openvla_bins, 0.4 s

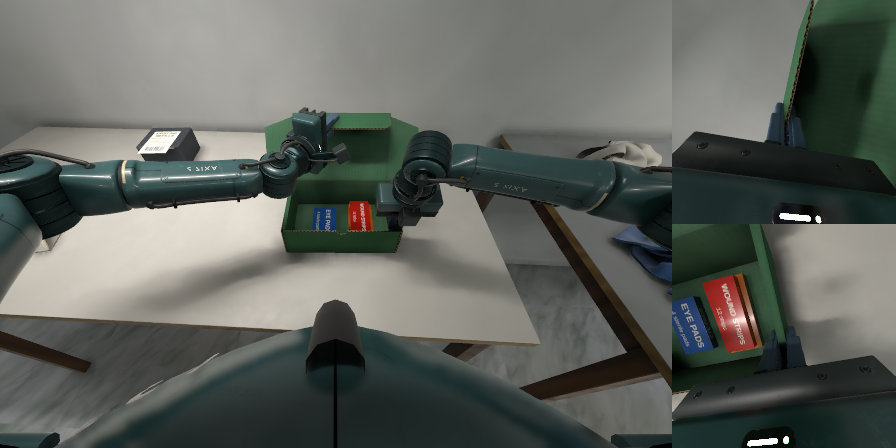R 130 -2 552, 0 44 90, 100 0 0, 9. L -6 -221 548, 43 -68 60, 1 66 75, 2. Base. Head 0 49. Camera 470, 0 -66 -75

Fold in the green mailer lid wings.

128 128 128 128 128 128 15 129 131 138 168 128 129 0 128 128 128 128 128
